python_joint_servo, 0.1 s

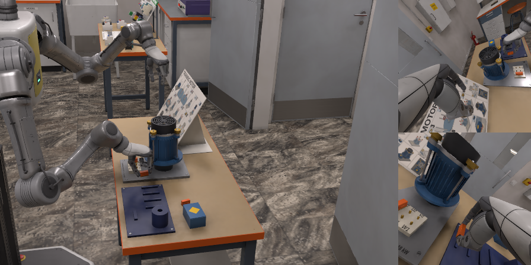R joints 7 30 -54 119 -17 -73 62, 489 -129 73, 17 1 -99, 98 6 17, 16, tips 14 25 134, 17 68 135, 7 48 68, -11 46 60. L joints 29 38 -6 121 64 -97 -6, 589 253 306, 0 -1 -100, -62 78 0, 26, tips 14 -22 134, 16 -80 135, 7 -47 80, -11 -43 71. Torso joints 854. Base. Camera 335 -1644 963, 21 88 -43, 98 -22 4
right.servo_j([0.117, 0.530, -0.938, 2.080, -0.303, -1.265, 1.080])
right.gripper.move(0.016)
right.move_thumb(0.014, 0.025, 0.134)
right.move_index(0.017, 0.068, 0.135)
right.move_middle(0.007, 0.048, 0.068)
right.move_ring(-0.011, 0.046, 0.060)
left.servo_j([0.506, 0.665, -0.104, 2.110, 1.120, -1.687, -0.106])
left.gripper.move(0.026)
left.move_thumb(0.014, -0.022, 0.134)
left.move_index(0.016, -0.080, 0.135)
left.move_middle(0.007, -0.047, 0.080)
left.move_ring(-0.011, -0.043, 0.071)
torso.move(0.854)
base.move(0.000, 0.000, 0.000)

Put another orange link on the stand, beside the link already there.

right.servo_j([0.129, 0.412, -0.998, 2.072, -0.381, -1.377, 1.082])
right.gripper.move(0.001)
right.move_thumb(0.016, 0.047, 0.129)
right.move_index(0.020, 0.049, 0.129)
right.move_ring(-0.011, 0.046, 0.061)
left.move_middle(0.006, -0.047, 0.079)
